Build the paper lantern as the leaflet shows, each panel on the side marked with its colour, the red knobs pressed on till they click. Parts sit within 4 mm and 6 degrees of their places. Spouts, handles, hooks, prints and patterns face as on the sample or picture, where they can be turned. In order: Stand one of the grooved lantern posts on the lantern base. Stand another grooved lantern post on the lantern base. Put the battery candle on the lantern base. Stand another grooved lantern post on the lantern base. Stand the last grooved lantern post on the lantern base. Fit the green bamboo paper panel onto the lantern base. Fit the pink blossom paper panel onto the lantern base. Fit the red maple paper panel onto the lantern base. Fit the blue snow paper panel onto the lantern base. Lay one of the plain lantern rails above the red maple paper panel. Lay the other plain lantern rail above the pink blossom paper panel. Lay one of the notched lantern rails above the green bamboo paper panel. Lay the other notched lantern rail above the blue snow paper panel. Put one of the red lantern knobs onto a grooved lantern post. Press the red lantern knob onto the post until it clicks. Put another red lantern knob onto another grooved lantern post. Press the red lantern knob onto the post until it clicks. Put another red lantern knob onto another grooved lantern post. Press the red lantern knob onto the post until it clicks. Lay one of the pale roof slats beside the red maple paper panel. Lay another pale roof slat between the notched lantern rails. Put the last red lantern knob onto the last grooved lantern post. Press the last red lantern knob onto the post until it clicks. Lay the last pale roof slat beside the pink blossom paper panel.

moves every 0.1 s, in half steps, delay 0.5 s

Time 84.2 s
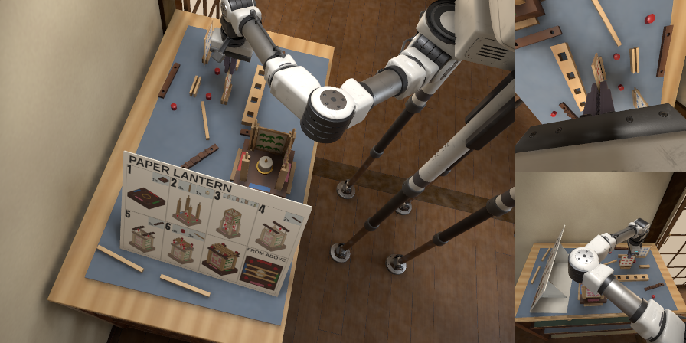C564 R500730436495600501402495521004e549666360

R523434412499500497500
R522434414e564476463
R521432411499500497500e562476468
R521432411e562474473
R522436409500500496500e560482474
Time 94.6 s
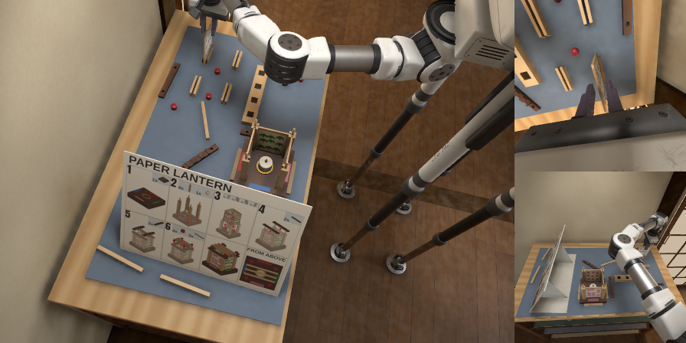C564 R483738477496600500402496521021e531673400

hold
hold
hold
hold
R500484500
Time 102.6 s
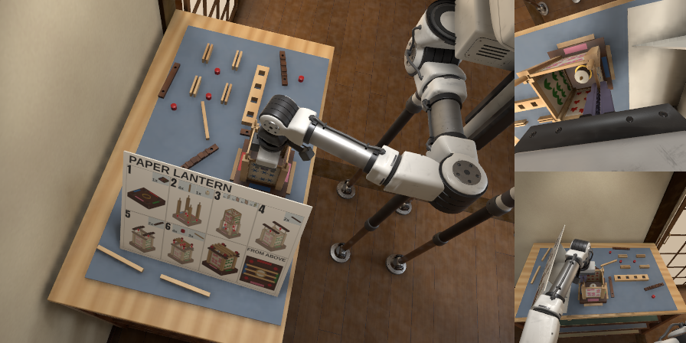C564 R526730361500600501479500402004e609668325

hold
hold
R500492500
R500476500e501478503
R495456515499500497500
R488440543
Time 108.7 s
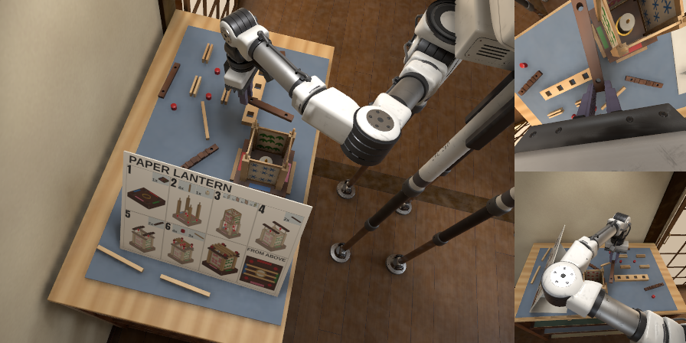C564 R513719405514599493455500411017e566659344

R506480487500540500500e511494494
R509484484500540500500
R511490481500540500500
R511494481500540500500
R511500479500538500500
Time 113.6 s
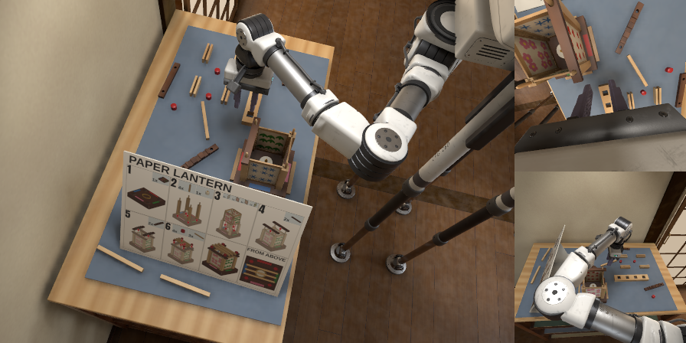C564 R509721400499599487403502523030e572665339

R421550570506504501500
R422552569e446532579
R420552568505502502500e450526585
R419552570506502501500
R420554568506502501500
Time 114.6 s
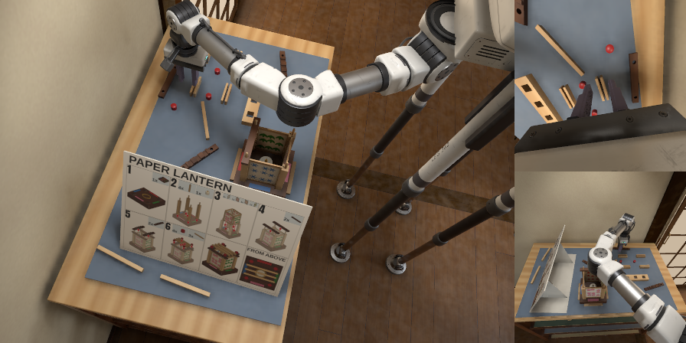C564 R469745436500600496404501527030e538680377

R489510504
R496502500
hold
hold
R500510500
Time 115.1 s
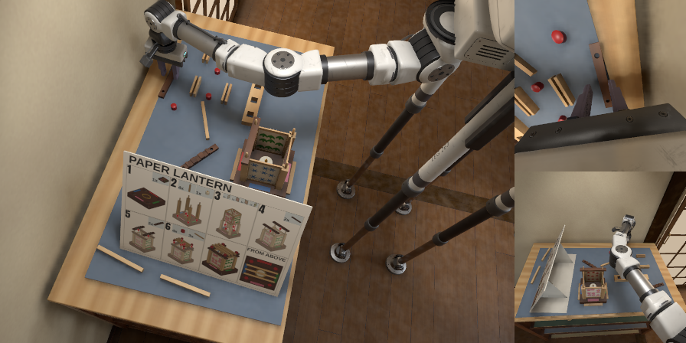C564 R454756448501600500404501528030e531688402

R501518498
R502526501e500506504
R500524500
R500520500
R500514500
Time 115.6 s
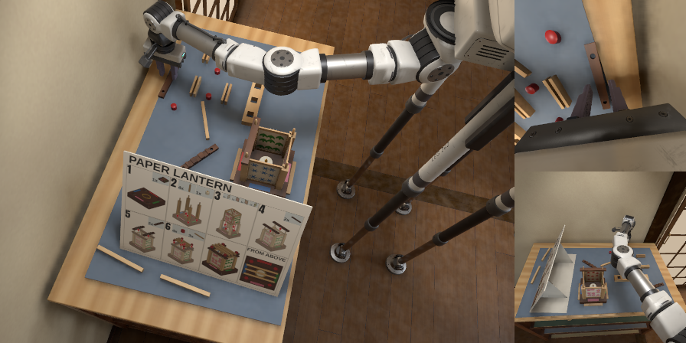C564 R454757449500600500404500528030e531689404

hold
hold
hold
R500500500500500500470
hold
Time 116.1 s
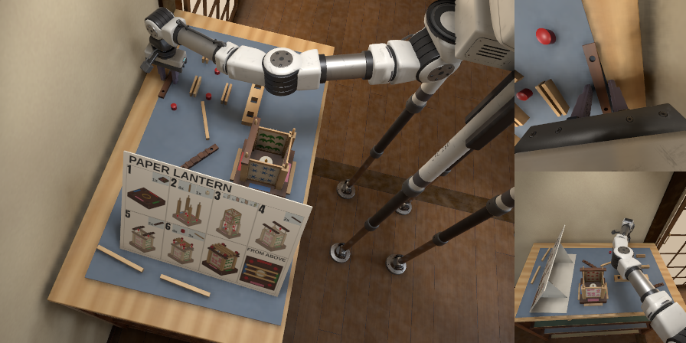C564 R454763449500600500404500528030e531691405

hold
hold
hold
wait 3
R502484496
R508466492
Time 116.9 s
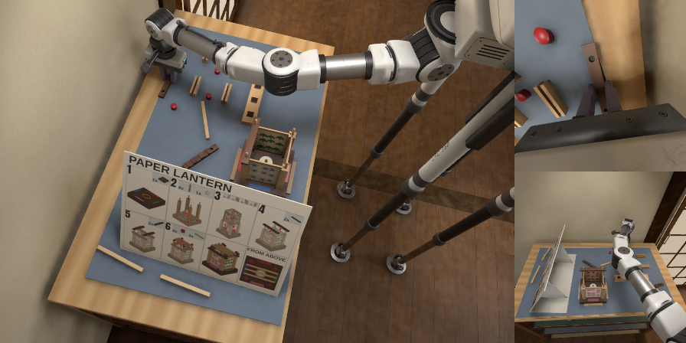C564 R454763449500600500404500528018e532691406

R523444477
R544432460
R560428443501498498500e521458391
R569430436
R575438432499498497500
R578440431501498498500
R579444430501496498500e552470401
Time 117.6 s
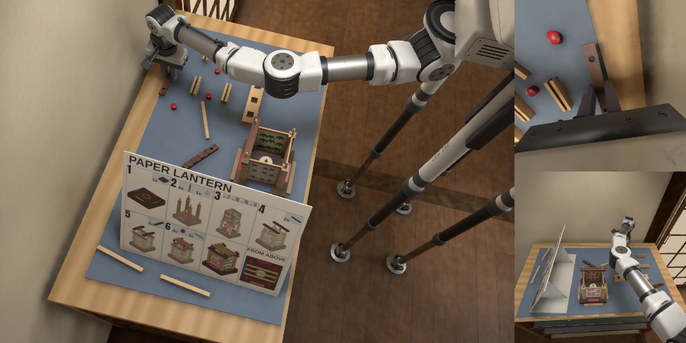C564 R456757447500600500404500528017e532688400

R580446428
R580448426
R580450426499498497500
R580450428e570474424
R581450429501498498500e574470430
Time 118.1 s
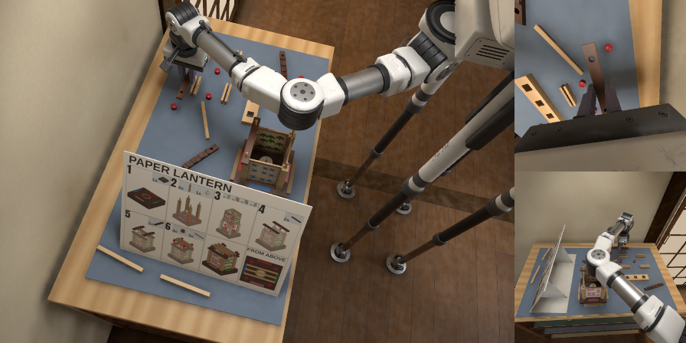C564 R473740432500600500404500527017e540680372

R582452427501498498500e582472431
R581454424
R581456424
R583458425501498498500
R584460423e600486452
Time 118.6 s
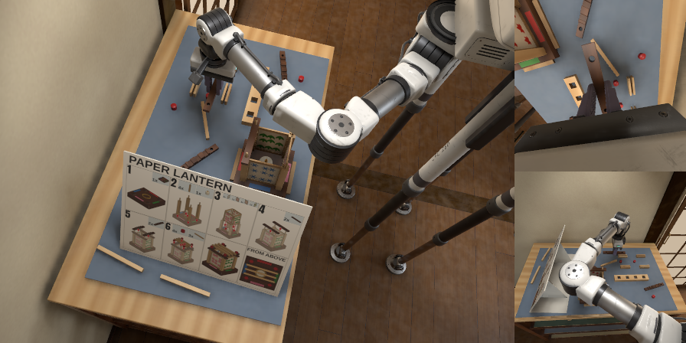C564 R493727414500600500403500525017e556673350

R584464423499498497500e604486456
R586470422499498497500e611492461
R586480424e621484468
R580498426501498498500e623476477
R570518435e609488486
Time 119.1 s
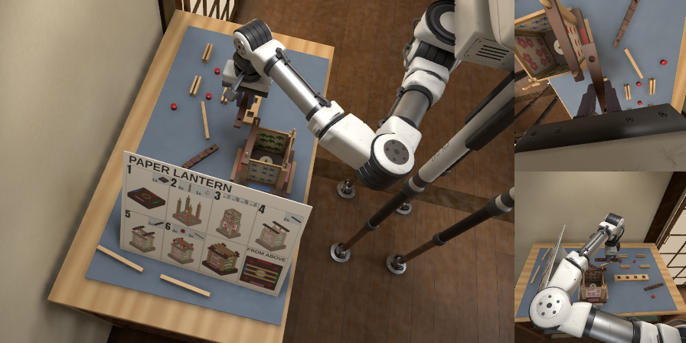C564 R513716395500600500403500524017e579669334

R547532457500498500500e571514492
R522536479e535522495
R507524494
hold
hold
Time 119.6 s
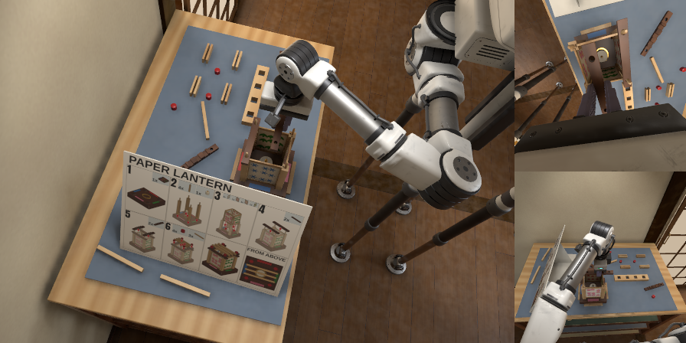C564 R535710376500600500402500522017e607665325

hold
R497504501498500499500
R497508501496500500500
R500512500
R500514500
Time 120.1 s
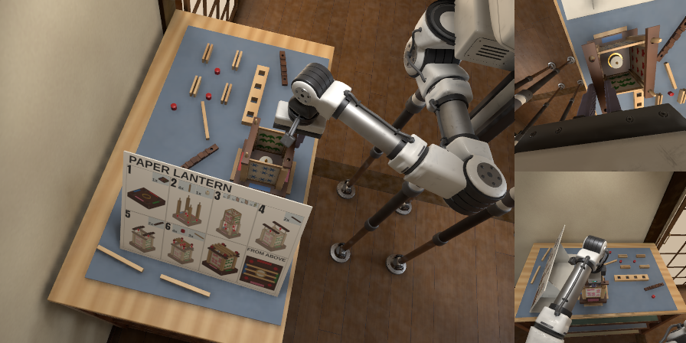C564 R541716370500600500402500521017e618667324

R500518500
R500524500
R500526500
R500526500
R500520500
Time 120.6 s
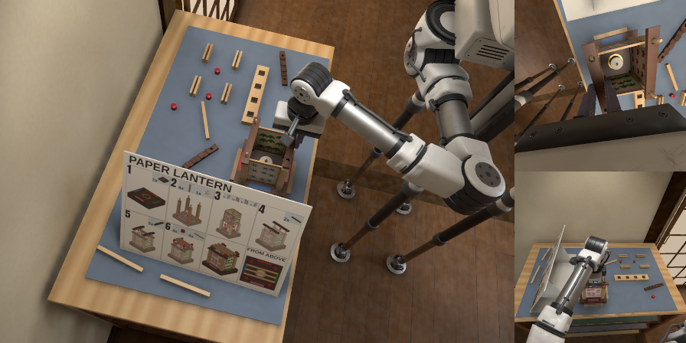C564 R541717370500600498402501521017e617667324

R500514500
hold
hold
hold
R500500500500500500513
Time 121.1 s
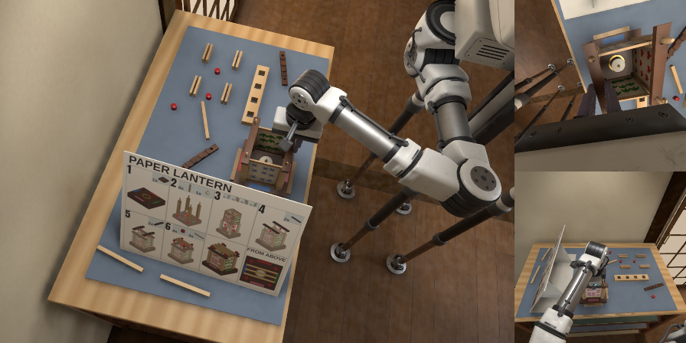C564 R541723370501600498402501521017e617671324

hold
hold
hold
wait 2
R500492500
R500478500
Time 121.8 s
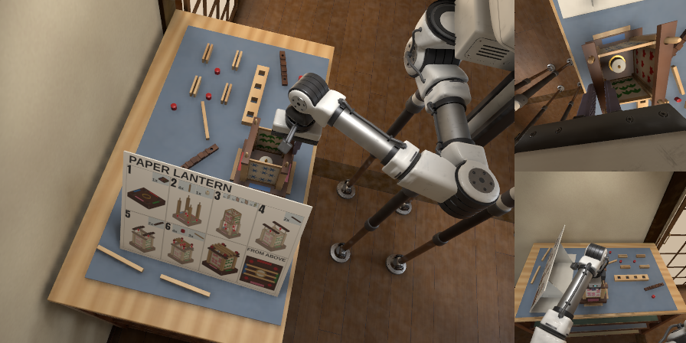C564 R541725370500600499402501521017e617672324

R500458511500498500500e492470503
R501438529500494500500
R504440556500494500500
R504462585501494498500e446466509
R505492603501494498500e432472512
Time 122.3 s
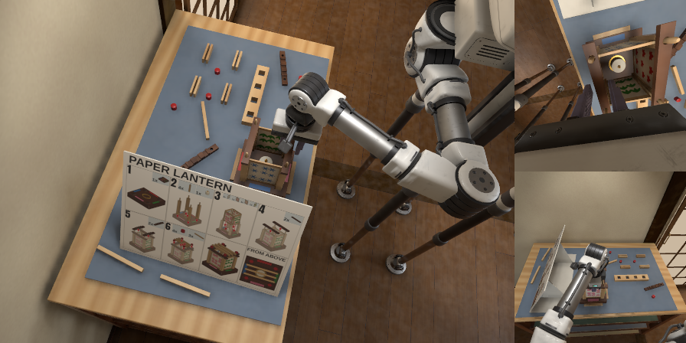C564 R541724370500600498402501521030e617672324

R505516609500492500500e421480516
R507532608500492500500e415490520
R506540605503494499500e407500527
R505544603503494499500e405500533
R504548600502492501500
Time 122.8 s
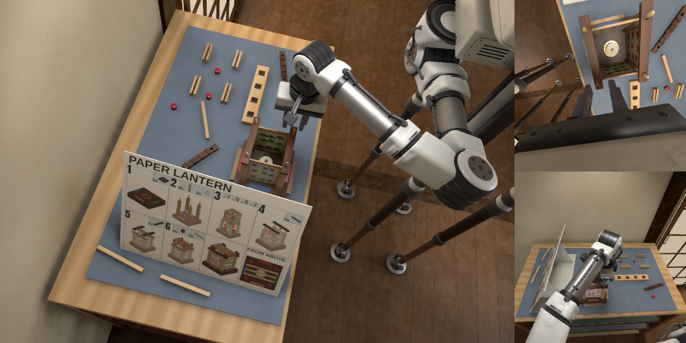C564 R541712383501600498401501517030e611663325

R504550600502492501500
R504552600502494501500
R505554598502494501500e400514565
R505554598500494500500
R505554598500492500500
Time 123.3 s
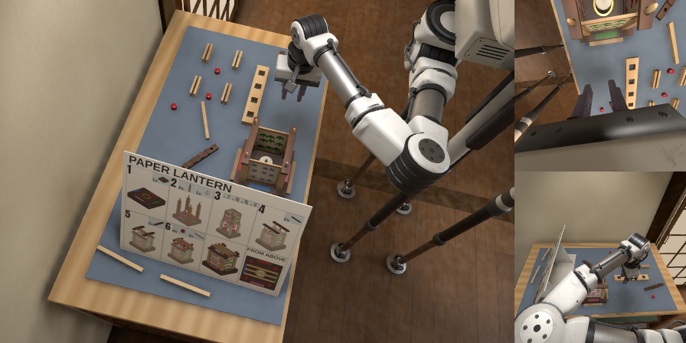C564 R543721410501600498401501510030e588661331

R505554598502492501500
R504556596502492501500
R504556596502494501500e428534595
R505556594502494501500e437532595
R505554587502494501500
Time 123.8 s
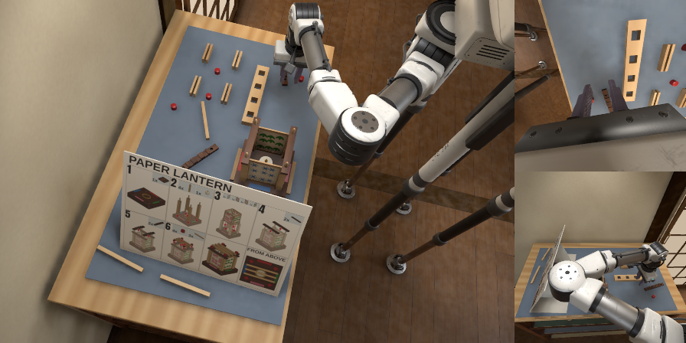C564 R543735435501600498400501504030e562664346

R504548571500494500500
R503538549
R501522527502498501500
R500510509
hold
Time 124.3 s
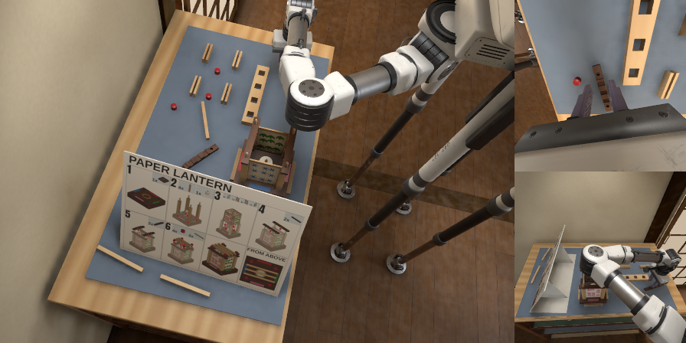C564 R544749460500600499400500498030e542672370

hold
hold
R500510500
R499520502
R497528501
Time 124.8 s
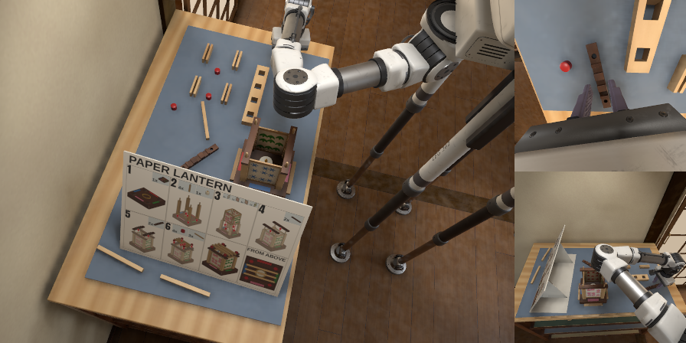C564 R545756469500600499400500495030e536679382

R498530499
R500524500
R502516501
R500508500
hold
hold
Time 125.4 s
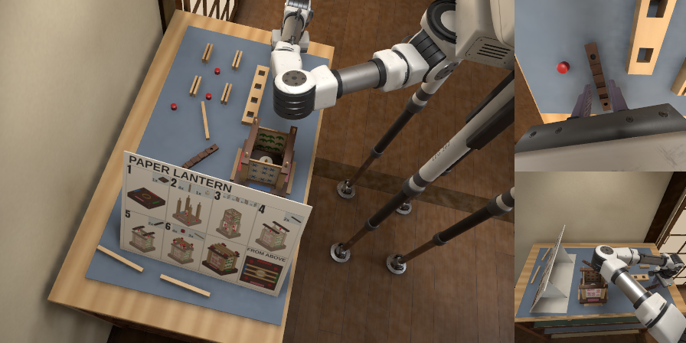C564 R545759469500600500400500496030e536681382

R500500500500500500470
hold
hold
hold
hold
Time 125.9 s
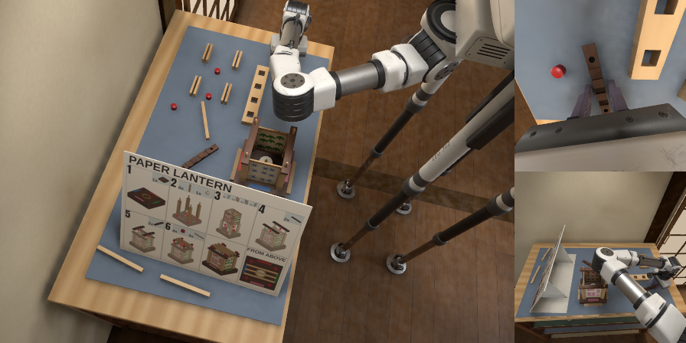C564 R544763469500600500400500495030e536683382

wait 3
R500486496500496500500e501486494
R497472486500492500500e505476485
R493456460500480500500
R489448436500470500500
R486446422501462498500
R484446417498462499500e549462417
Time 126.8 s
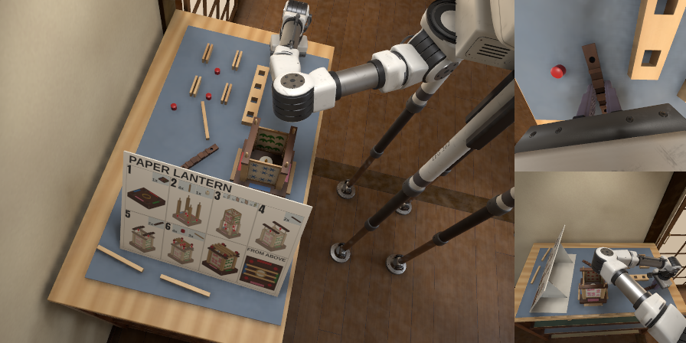C564 R545763469500600500400500495018e536683382

R485448415498460499500e557460414
R486448413498460499500e563462421
R486448413500460500500e570464424
R486448413500462500500
R486448413500462500500
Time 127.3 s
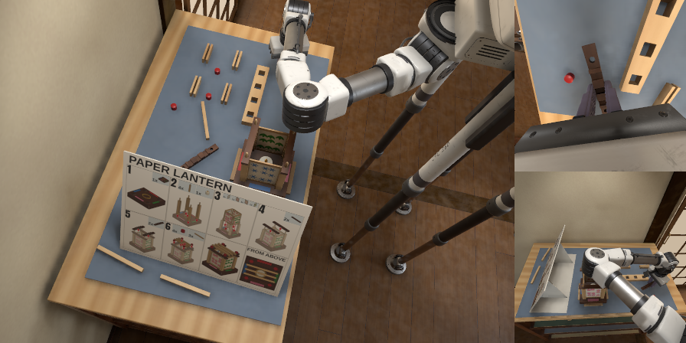C564 R543753458500600500403500476018e542677369

R486450413500460500500
R486450413498460499500
R484450412498460499500e579472454
R484450412500462500500e580472461
R485452410500462500500e581474465
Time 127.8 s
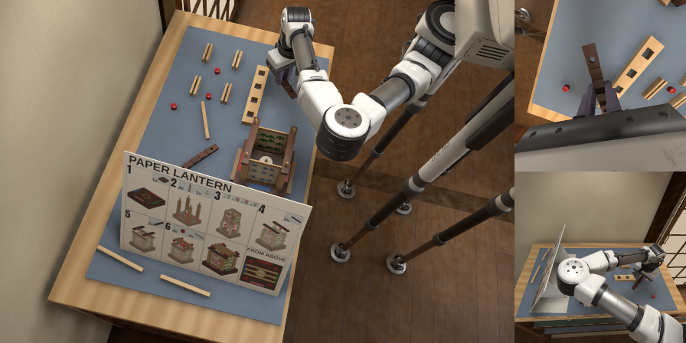C564 R539739436500600500417500445018e559667349

R485454410500460500500e578476471
R483456410500460500500
R485460410498462499500
R485468415498464499500
R489484434498472499500
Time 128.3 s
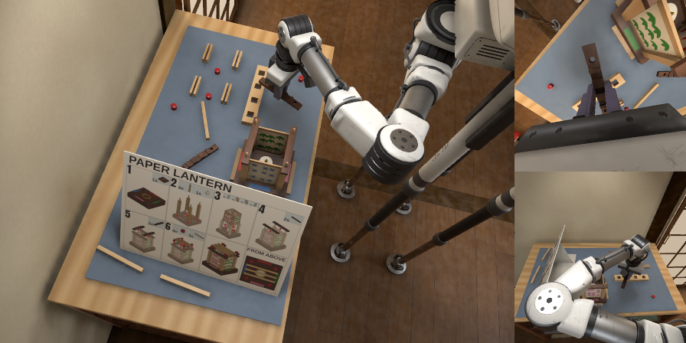C564 R536726413500600500441500419018e580661335

R492500457500482500500e527496494
R497508481500490500500
R499504493
hold
hold
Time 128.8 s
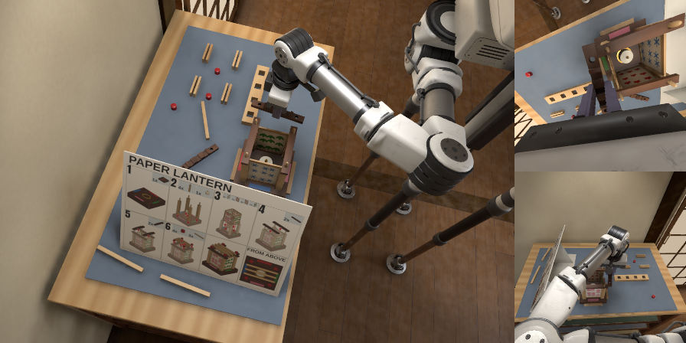C564 R532715391500600500471500404018e598657329

hold
R497504501
R497510501500502500500
R499514502
R499514502
R500518500
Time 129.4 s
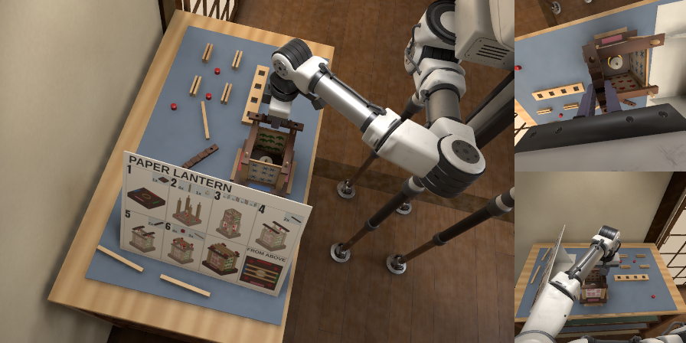C564 R531716385500600500480500402018e601656328

R500522500
R500522500
R500516500
hold
hold
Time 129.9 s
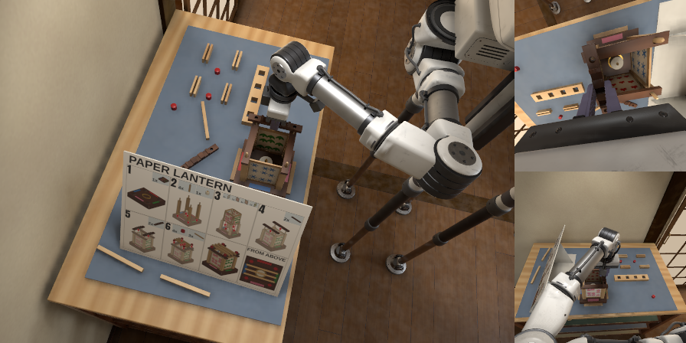C564 R531718385500600500479500402018e600658328

hold
R500500500500500500513
hold
hold
hold
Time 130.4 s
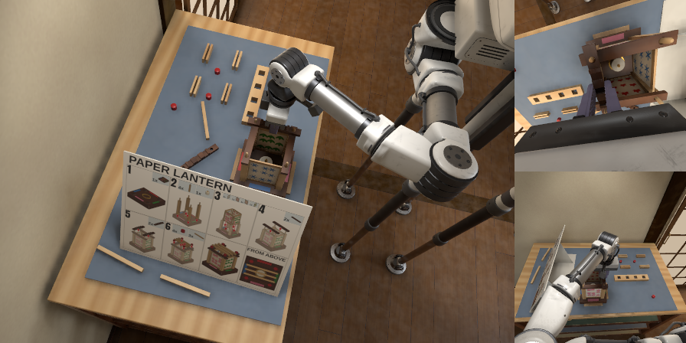C564 R531722385500600500479500402018e600660328

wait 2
R500492500
R500478500500498500500
R486462498500490500500
R462452497500480500500e474468515
R431460494500472500500e452470520
R407482492500466500500e435484524
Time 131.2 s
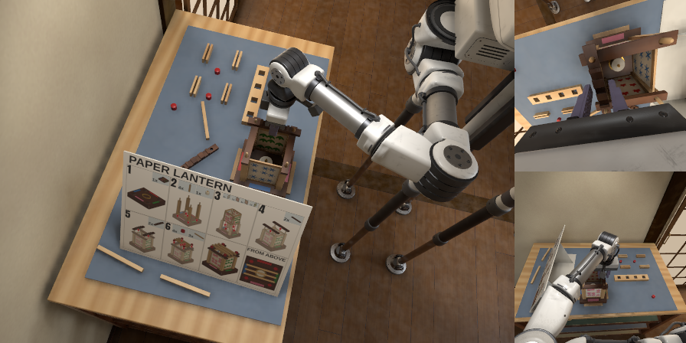C564 R531722385500600500479500402031e600660328

R395506491500464500500e422498529
R391520490499464502500
R394534489499464502500
R398548488499464502500
R408564490500464500500e431532533
